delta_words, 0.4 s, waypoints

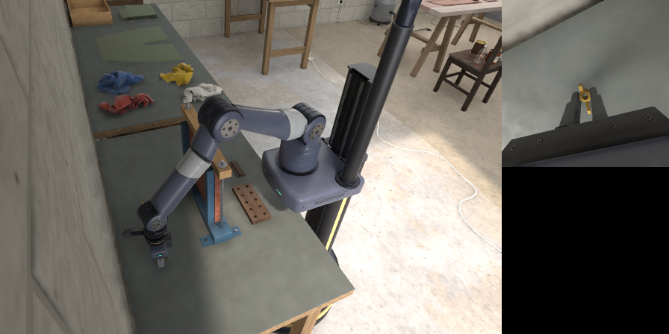R -228 990 628, -1 100 0, -33 0 95, 19. Base. Camera 1789, 5 67 75, 100 -7 0

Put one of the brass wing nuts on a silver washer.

R right 51 up 136 away 32 tipaway 1 ccw 22 tipright 2 close 19 B500500500
